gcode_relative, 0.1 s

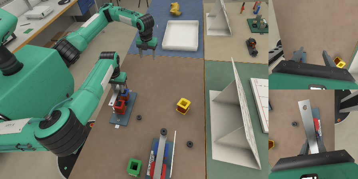R 375 212 972, -1 0 -100, -99 -13 1, 30. L 455 470 1013, 0 0 -100, 100 0 0, 70. Base. Camera 730 -217 1590, -34 56 -76, 92 38 -13

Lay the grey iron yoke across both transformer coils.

T1 G91 G1 X-0.1 Y0.2 Z-2.6 A0.0 B0.0 C0.0 S18.7
T2 G91 G1 X-0.1 Y-0.4 Z0.2
